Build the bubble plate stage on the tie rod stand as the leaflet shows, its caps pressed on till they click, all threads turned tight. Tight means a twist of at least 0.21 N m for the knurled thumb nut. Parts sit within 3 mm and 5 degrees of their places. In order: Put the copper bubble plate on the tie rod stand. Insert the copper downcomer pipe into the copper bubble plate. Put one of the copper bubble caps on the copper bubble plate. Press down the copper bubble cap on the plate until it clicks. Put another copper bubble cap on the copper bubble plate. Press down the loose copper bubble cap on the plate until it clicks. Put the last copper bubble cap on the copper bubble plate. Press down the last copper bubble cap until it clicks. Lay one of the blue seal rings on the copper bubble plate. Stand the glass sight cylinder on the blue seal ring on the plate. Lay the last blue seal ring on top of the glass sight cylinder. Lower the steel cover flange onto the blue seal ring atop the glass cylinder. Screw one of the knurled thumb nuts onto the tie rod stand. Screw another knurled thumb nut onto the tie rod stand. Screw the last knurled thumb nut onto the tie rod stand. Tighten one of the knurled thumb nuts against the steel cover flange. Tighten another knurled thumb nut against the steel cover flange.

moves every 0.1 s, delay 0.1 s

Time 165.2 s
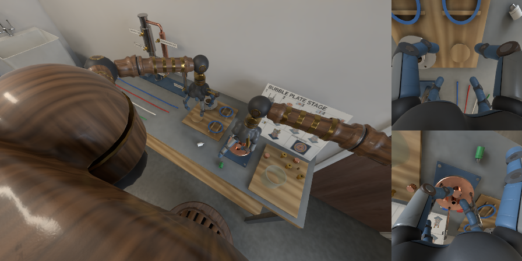C555 R562668342500600500449500586029t500476678i633500667m500524678r366500666e641584274 L509667410500600500520500402117t500568679i568500679m500432679r432500679e412582375

Ri508500494
Rt500504500
Rt500504500m500496500
Rt500504500m500496500
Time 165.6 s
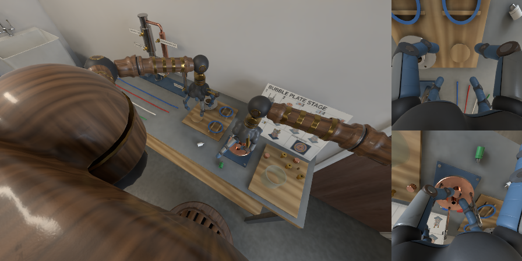C555 R562668342500600500449500586021t500480679i646500657m500521678r355500658e641584274 L509667410500600500520500402117t500568679i568500679m500432679r432500679e412582375

Rt500504500m500496500
Rt500504500m500496500
Rt500504500m500496500
Rt500504500m500495500
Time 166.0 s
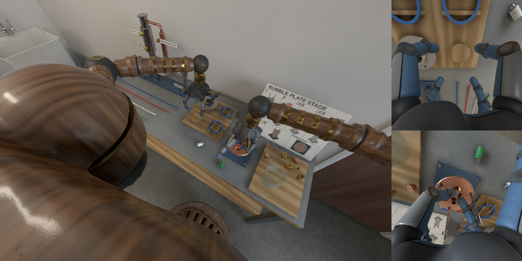C555 R562668342500600500449500586013t500484679i646500657m500517679r354500658e641584274 L509667410500600500520500402117t500568679i568500679m500432679r432500679e412582375

Rt500504500m500495500
Rt500504500m500495500
Rt500505500m500495500
Rt500505500m500495500
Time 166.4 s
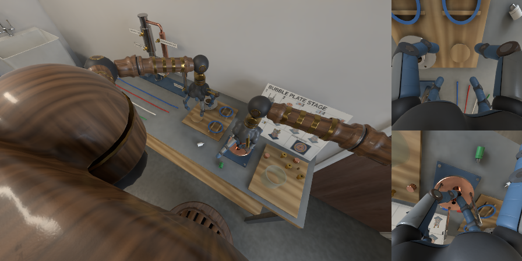C555 R562668342500600500449500586002t500489679i646500657m500511679r354500658e641584274 L509667410500600500520500402117t500568679i568500679m500432679r432500679e412582375

Rt500504498i499500501m500494497r501500501
R500500498t500513492i495500505m500479487r505500504
R500502498t500509495i493500506m500485492r508500506
R500505499t500503499i492500506m500494498r508500506
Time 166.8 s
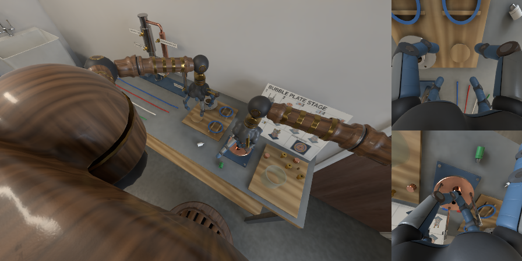C555 R562669342500600500449500586000t500493678i643500660m500507679r357500660e641585274 L509667410500600500520500402117t500568679i568500679m500432679r432500679e412582375

R500506499t500502499i492500506m500496498r508500506
R500509499t500508495i493500505m500489493
R500513498t500519487i493500505m500473480r505500504
R500515499t500530478i493500505m500460466r506500504e498506501
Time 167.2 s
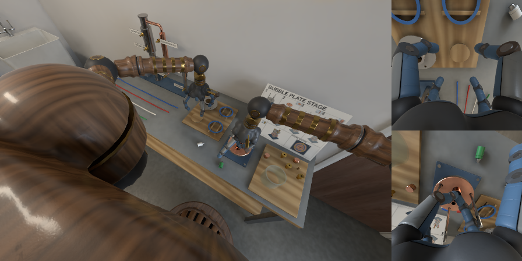C555 R562670342500600500449500586000t500492679i635500666m500507679r365500666e641585275 L509667410500600500520500402117t500568679i568500679m500432679r432500679e412583375

R500517498t500530477i492500505m500459464r508500505
R501518498t500530478i493500504r508500505
Ri494500503r508500505
Ri494500503r509500505
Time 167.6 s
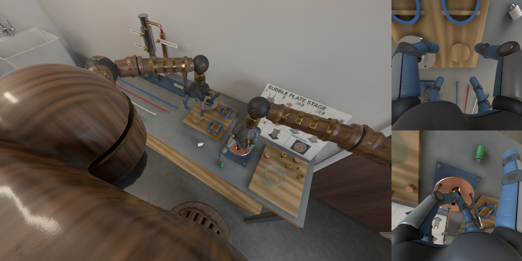C555 R562670343500600500449500586000t500494678i625500673m500506678r374500672e641585276 L509667411500600500520500402117t500568679i568500679m500432679r432500679e413583376

Ri494500503r508500504
Ri494500503
R500513498t500525482i499500500m500464470r499500500
R500504498t500505493i512500493m500487487r487500493
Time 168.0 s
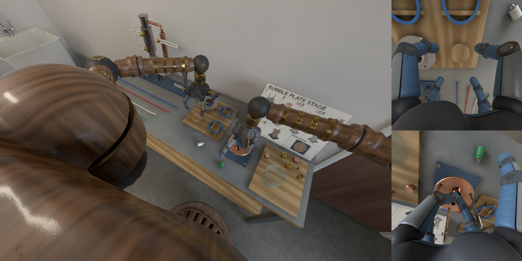C555 R562670343500600500449500586000t500494678i619500676m500506678r382500676e641585276 L509667411500600500520500402117t500568679i568500679m500432679r432500679e413583376

R500486498t500481502i521500487m500515499r479500487
R500460498t500479502i516500490m500525502r479500486e503479501
R500443497t500483502i515500489m500525504r484500488e504466502
R500441497t500489500i511500492m500516503r490500492e502468502
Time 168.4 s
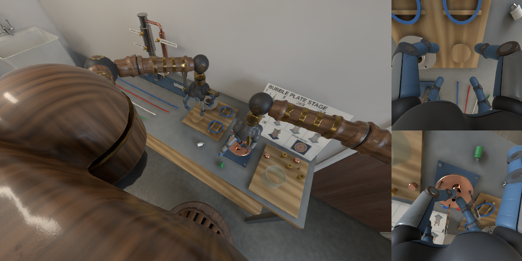C555 R562662342500600500449500586017t500479678i635500666m500516676r364500665e641581274 L509667410500600500520500402117t500568679i568500679m500432679r432500679e411582374

R502451497500501500500t500494500e501475501
R508465498500502500500
R520484497499502500500
R536500494499502500500 L501499499
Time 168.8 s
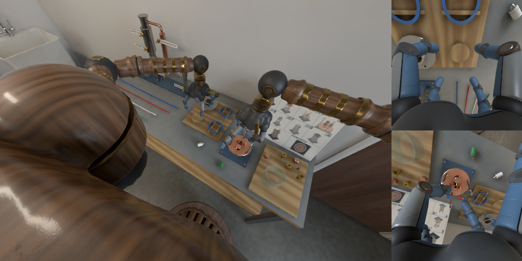C555 R564642342500600501450500587043t500469679i646500658m500532679r354500657e643569274 L509667410500600500520500402117t500568679i568500679m500432679r432500679e412583375

R548515491500502500500e523508469
R553524490500503500500e523512466
R553529490500503500500e521515465
R551533491500503500500e517517468
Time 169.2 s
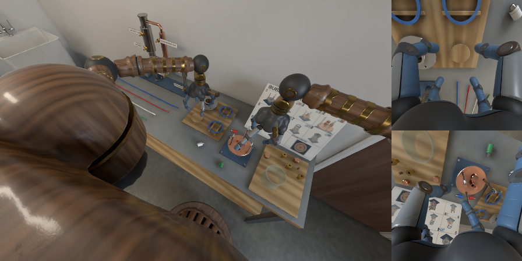C555 R583646339500600500453500589044t500469679i646500658m500532679r354500657e652571261 L509667410500600500520500402117t500568679i568500679m500432679r432500679e411582375

R546535492500503499500e512518474
R538534494e509518478
R526531495501502500500e504517486
R512529497e500517494
